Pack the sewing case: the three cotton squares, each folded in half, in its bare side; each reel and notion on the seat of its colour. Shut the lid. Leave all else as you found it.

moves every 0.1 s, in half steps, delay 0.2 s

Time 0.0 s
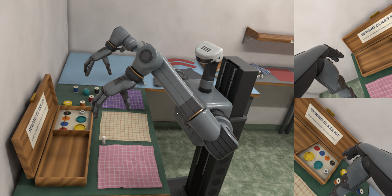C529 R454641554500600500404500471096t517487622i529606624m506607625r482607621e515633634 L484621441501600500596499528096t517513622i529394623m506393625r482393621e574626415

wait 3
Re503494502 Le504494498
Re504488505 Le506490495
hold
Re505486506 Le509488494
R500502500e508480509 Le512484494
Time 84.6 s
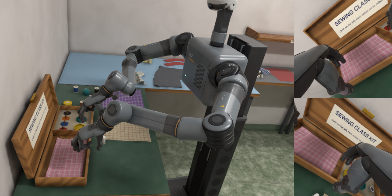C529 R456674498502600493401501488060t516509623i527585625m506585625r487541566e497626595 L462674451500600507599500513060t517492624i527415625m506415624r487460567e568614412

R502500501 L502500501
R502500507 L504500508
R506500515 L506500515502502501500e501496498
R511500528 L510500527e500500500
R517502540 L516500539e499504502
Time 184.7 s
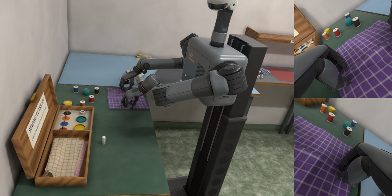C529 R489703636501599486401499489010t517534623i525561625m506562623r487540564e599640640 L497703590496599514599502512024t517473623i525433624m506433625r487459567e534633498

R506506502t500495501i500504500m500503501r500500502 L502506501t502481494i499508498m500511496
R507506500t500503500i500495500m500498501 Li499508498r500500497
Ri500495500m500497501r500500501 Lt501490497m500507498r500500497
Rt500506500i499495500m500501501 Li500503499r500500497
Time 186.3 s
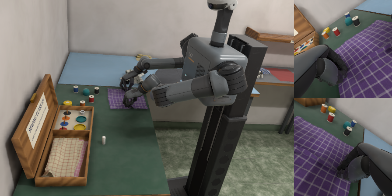C529 R489703636501599486401500489001t516540624i524552625m506562623r487540565e600639640 L497704590497599514599501512000t518453619i524444623m506447622r486457557e534633498

Rm500497499r500500497 Lt501494498
Lt501493497m500503499
Rr500500497 L502504501i499508497
R499504502
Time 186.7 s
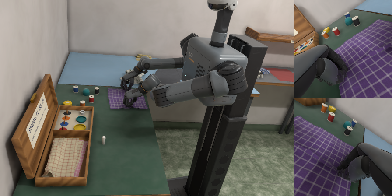C529 R490703636502599486401500489000t515542623i524553626m506557622r487540561e600639640 L498704590497599514599501512000t517452619i524444624m506449621r486457557e534633498

Rr500501497
hold
Rr500501498
Rr500501498
R499502502
R497498500r500501499 L500498500
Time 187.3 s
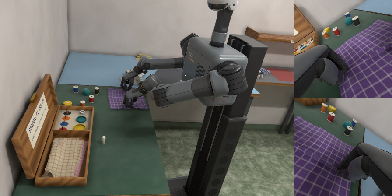C529 R490703636502599486401500489000t515542623i524553626m506557622r487542557e600639640 L498704590497599514599501512000t518452619i524444624m506449621r486457557e534633498

R497492500 L499492502
R497486500 L497486500
R498480499 L498482499t501497499i500506498m500501500
R498476499 L500478497t501502501i500503499m500498501
R497476498t504519492 L498476499t500503502m500498502
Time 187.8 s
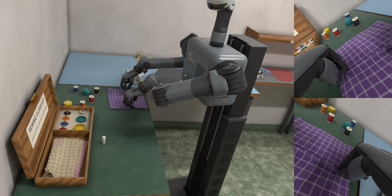C529 R489701636502599486401500489000t515542623i524553626m506557622r486543556e600638640 L497702590497599514599501512000t517452619i524444624m506450621r486457557e533633498

R497476498 L497476500t500502501i500503499
R497476500 L497478500t500499500i500504499m500500501
R498480499 L498480499t499506503i500501501m500499502r500502510
Lt499505503i500503501m500501502
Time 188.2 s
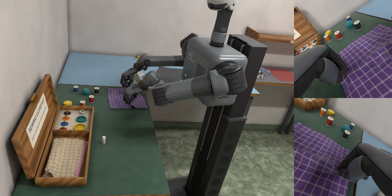C529 R489696636502599486401500489000t515543623i524553626m506557622r486543556e600637641 L497697590497599514599501512000t518454620i524443624m506449623r486457557e532631497

R500498500 Lt499504503i500504500m500500502
Lt500501500i500502499m500501500
R500500500 Lt500495498i500504498m500503498r500501500
Lt500500499i500500499m500498499r500500499
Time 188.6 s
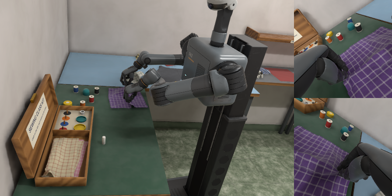C529 R489694635502599486401500489000t514543623i524553626m506557622r486543556e600636642 L497695589497599514599501512000t517458623i524445625m506449625r487459566e532631496

L503500500t500510501i501492501m500488501r500501500
L503500500503500500500t500518501i501487500m500482501r500500501
L504500501t500517501i501486501m500484501
L504500501503500500500i501491500
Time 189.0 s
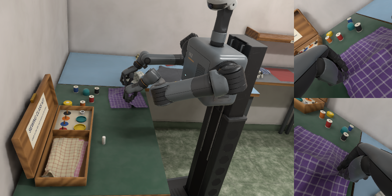C529 R489694635502599486401500489000t514543623i524553626m506557622r486543556e600636641 L497695590497599514599501512010t517466623i525439625m506439625r487460566e532631496

L506500502504500501500m500496500
L506500502504500501500
L506500502
L504500501503502500500
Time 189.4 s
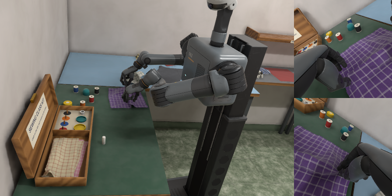C529 R489694635502599486401500489000t514543623i524553626m506557622r486543556e600636641 L498695590497598517599501512029t517476624i526430625m506430625r487460567e532632495

L504500501t500501500i500499500m500499500
L504502501503500500500t500507500i501494500m500494500
L504502501t500508500i501492500m500492500
L503504500502500501500
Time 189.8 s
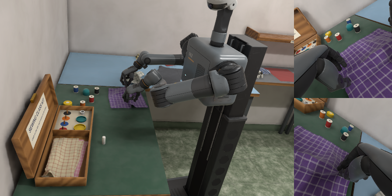C529 R489694635502599486401500489000t514543623i524553626m506557622r486543556e600636641 L499695591497598519599500511033t517478624i526428625m506428625r487460567e532632494

L503506500
L504506501
L503506502
L502506501502500501500
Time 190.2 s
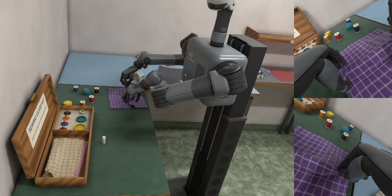C529 R489694635502599486401500489000t514543623i524553626m506557622r486543556e600636641 L500696591497598520599501511045t517484624i526422625m506422625r487460567e533633494

L503508500
L501510498
L500512500
L500514500
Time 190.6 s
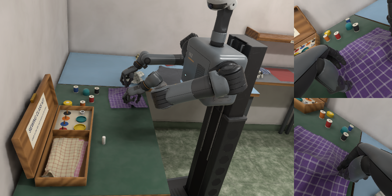C529 R489694635502599486401500489000t514543623i524553626m506557622r486543556e600636641 L500698591496598520599501511045t517484624i526422625m506422625r487460567e533634494

L500516500
L500514500
L500510500
hold
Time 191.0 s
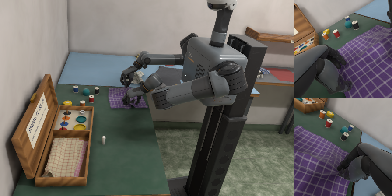C529 R489694635502599486401500489000t514543623i524553626m506557622r486543556e600636641 L500701591496598520599501511045t517484624i526422625m506422625r487460567e534635495

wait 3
L501502498
L501504498
L500504500
L500504500
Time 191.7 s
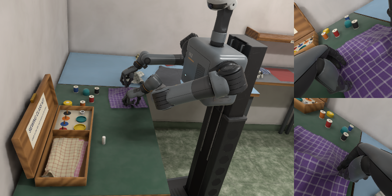C529 R489694635502599486401500489000t514543623i524553626m506557622r486543556e600636641 L500702591496598520599501511045t517484624i526422625m506422625r487460567e534635495

L500504500
L500504500
hold
L501504498
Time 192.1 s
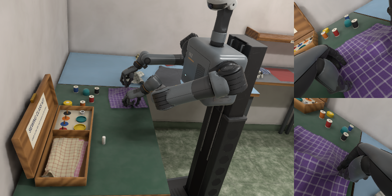C529 R489694635502599486401500489000t514543623i524553626m506557622r486543556e600636641 L500703591496598520599501511045t517484624i526422625m506422625r487460567e534636495

hold
L500504500
hold
Lt500498500i500501500
Lt500492499i500504499m500503499r500500499
Lt500487498i500506499m500505499r500500497
Lt501482497i499509499m500509499
Lt501484496i499508499m500510498r500500497
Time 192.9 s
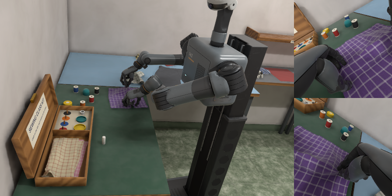C529 R489694635502599486401500489000t514543623i524553626m506557622r486543556e600636641 L500703591496598520599502511040t517480623i526424624m506423624r487460566e535636495

L503502500t500508502i500499501m500501501r500500502
Lt499511503i500498501m500500502
L500502500t499505502i500500501m500499502r500500502
Lt500492498i500504499m500502500r500499498
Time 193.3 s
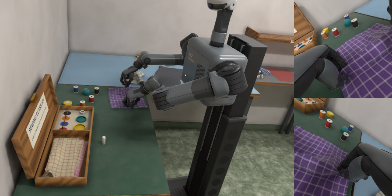C529 R489694635502599486401500489000t514543623i524553626m506557622r486543556e600636641 L500703591496598520599502511024t518470622i526430624m506430623r487460565e535636495

Lt500491498i500504499r500500497
Li500503499m500502500r500500497
Lr500500497
L503502500501500498500t501495499i500503500m500503500r500500497
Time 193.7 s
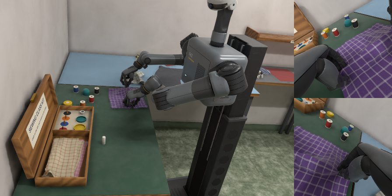C529 R489694635502599486401500489000t514543623i524552626m506557622r486543556e600636641 L500703591496598520599502511019t517467622i525433624m506432623r487460564e535636495

Lt501488497i500506499m500506499r500500497
Lt501488496i499506498m500507498r500500497
L500504500t501490497i500506499m500507498
Li500504499m500505499r500499498
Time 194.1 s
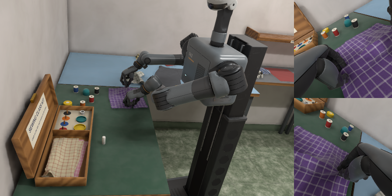C529 R489694635502599486401500489000t514543623i524552626m506557622r486543556e600636641 L500703591496598521599501511007t518460620i525437623m506435623r487460560e535636495

Li500503500
Lt500498500r500499499
L500502500t500501501i500502500m500500501r500499499
Lt499504502i500501500m500499501
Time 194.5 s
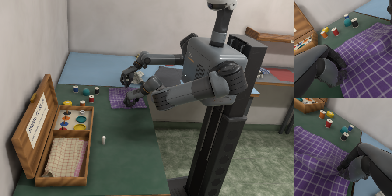C529 R489694635502599486401500489000t514543623i524553626m506557622r486543556e600636641 L500703591497598521599501511000t518455619i525440623m506441621r487458557e535636495

L500504500t499506503i500500501m500498502r500499499
Lt499506502i500499501m500497502
Lt500505502i500498501r500500501
Lt500510502i500496501m500495503r500502510
Lt500510502m500494504
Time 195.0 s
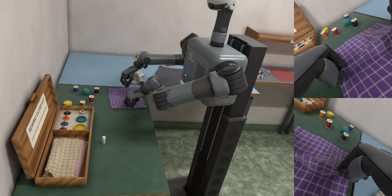C529 R489694635502599486401500489000t514543623i524552626m506557622r486543556e600636641 L500703591496598521599501511004t517461622i525440624m506441622r486457557e535636495

L500500500t499511502m500493504r500502507
Lt499510502m500492504
Lm500492504r500500501
Lt500502500m500492504
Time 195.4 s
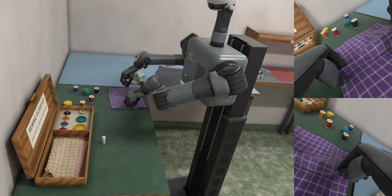C529 R489694635502599486401500489000t514543623i524552626m506557622r486543556e600636641 L500703591497598521599501511016t517471624i525436625m506439623r487460566e535636495

Lm500492504
Lt500499500m500491504
Lt500497500i500502500m500496503
L496506499t500496500i500501500m500499501
L493504500t501491498i500504499m500503499r500500498
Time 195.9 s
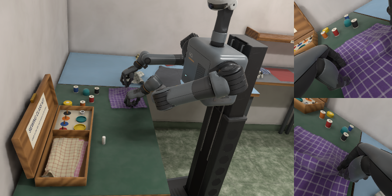C529 R489694635502599486401500489000t514543623i524552626m506557622r486543556e600636641 L500703591497598521599501511018t517472624i525436625m506438624r487460567e535636495

Lt501486496i499507498m500506498r500500497
L496502499t502482494i499510497m500508497
Lt501486495r500500497
L498500499t501492498m500504499r500500497
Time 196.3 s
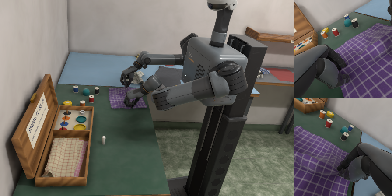C529 R489694635502599486401500489000t514543623i524552626m506557622r486543556e600636641 L499703591497598520599501511002t517461621i525442623m506443623r487460565e535636495

Lt500498500i500502500m500500501r500500497
Lt500501501i500501500m500499501r500500497
Lt500500501i500503500m500500501r500500497
Lt500499500
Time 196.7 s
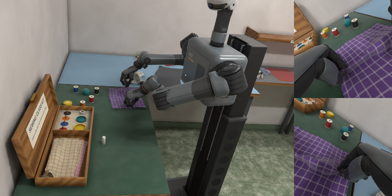C529 R489694635502599486401500489000t514543623i524552626m506557622r486543556e600636641 L499703591497598521599501511000t518458621i524443624m506446622r487460561e535636495

Lm500501500r500499498
L500500500t500497499i500504499m500502500r500499498
Lt500496499
Lr500499499
Lt501494498i500504499m500502499
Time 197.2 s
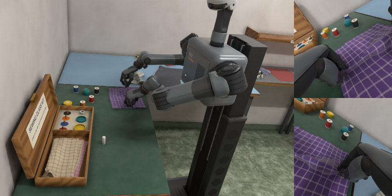C529 R489694635502599486401500489000t514543623i524553626m506557622r486543556e600636641 L499703591497598521599501511000t517459622i524444624m506447623r487458557e535636495

Li500505499m500503499r500499499
Lt501493498
hold
Lt501491497i500506498m500504499
Lt501490497
Lt501488496i499508497m500505498
Lt501486495i499509497m500506497
Lt502484493i499510496m500508496
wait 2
L500498500
L500496500
L498490499
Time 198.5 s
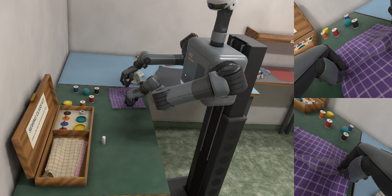C529 R489694635502599486401500489000t514543623i524552626m506557622r486543556e600636641 L499703591497598521599501511000t517459622i524445625m506448623r486458556e535636495

L498486499t501490496i499507497m500505498
L500484500t501494498i500505498m500502499
L500484500
L497482498
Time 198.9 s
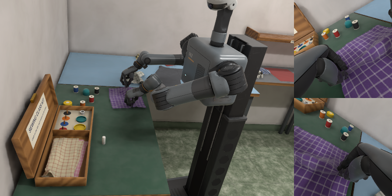C529 R489694635502599486401500489000t514543623i524552626m506557622r486543556e600636641 L499700591497598521599501511000t517459622i524445624m506448623r486458556e534635494

L494480498497500500500
L491480498496500499500
L488480499496500499500
L490484497
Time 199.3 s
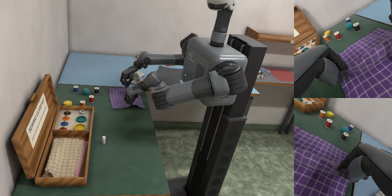C529 R489694635502599486401500489000t514543623i524552626m506557622r486543556e600636641 L498696590497598519599501511000t517459622i524445624m506448623r486458556e533634494

L491488498497500500500
hold
hold
hold
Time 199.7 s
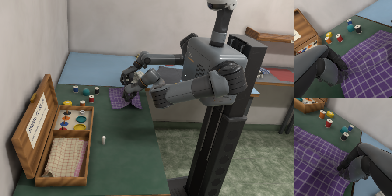C529 R489694635502599486401500489000t514543623i524552626m506557622r486543556e600636641 L496694590497598517599501511000t517459622i524445624m506448623r486458556e532632495

R500496500 L501496498
R498490499 L498490499500498500500e494490501
R497482498500498500500 L495482496498498499500e490482503
R497476498 L494478498498498499500e489476502
R495470496500498500500 L492472497497498498500e485466504
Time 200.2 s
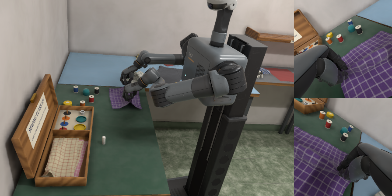C529 R488692635502599486401500488000t514543623i524552626m506557622r486543556e600636642 L496692590497599517599501512000t517459622i524445624m506448623r486458556e531630495

R495468496 L491468496497498498500e482458504
R495466496500498500500 L491466496498498499500e482454501
R494466495 L489468494498498499500e482452501
R491466496 L489468494e483452502
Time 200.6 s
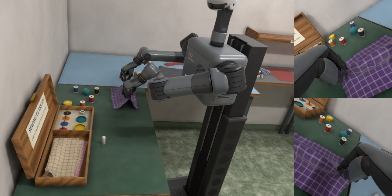C529 R487686635502599486401500487000t514543623i524552626m506557622r486543556e600634643 L494685589498599515599500513000t517459622i524445624m506448623r486458556e528622495

R491466496 L489464494497500500500e486450499
R490462493502502501500 L488462493e487448500
R489460492 L487460490498502499500e488448496
R487460490 L486458489e489446494
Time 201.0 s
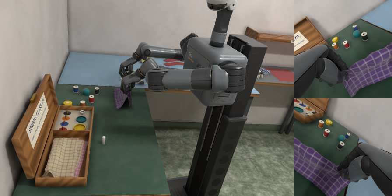C529 R485678634502599486401500487000t514543623i524552626m506557622r486543556e598632645 L491678588498599513599500514000t517459622i524445624m506448623r486458556e525611495

R486460489500502500500 L484460488e491442496
R486462489503502500500 L484462488e494442491
R485464486 L482462487498502499500
R483464482 L483464482e494490481
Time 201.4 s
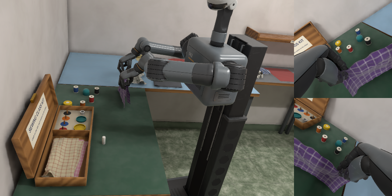C529 R483669631502599488401500488000t514543623i524553626m506557622r486543556e595630647 L488669585499599513599500513000t517459622i524445624m506448623r486458556e523599493

R483466480 L484468478499500502500
R482466474502500501500 L482466474
R480464470 L478464469498500499500
R481468466 L480468463498500499500
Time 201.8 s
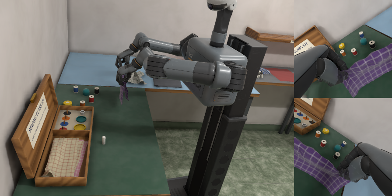C529 R479662627501599488401500488000t514543623i524553626m506557622r486543556e590630650 L484662581498599512599500512000t517459622i524445624m506448623r486458556e522596488

R479472462 L482472461
R481478458 L483478460
R482484457502500501500 L481484456498500499500
R482488454 L483490452
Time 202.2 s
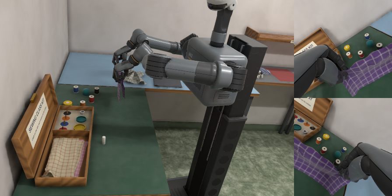C529 R475656619501599489401500488000t514543623i524553626m506557622r486543556e583629652 L480656573499599511599500512000t517459622i524445624m506448623r486458556e521593480

R483492450 L486494449497500500500e502488457
R484496445 L485496444e504486451
R486496439503500500500 L484496438e507490448
R485496434 L485498434498500499500t500494498e510494440
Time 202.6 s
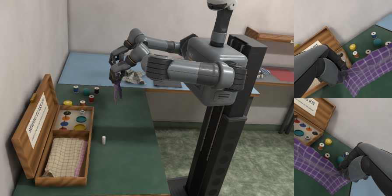C529 R471654608501599490401500488000t515543623i524553626m506557622r486543556e575627654 L477654562499599510599500512000t517459622i524445624m506448623r486458556e522591471

R486496432 L487498430e513494440
R487496430 L488498429498500499500
R490498430 L490498430
R493498432 L493498432
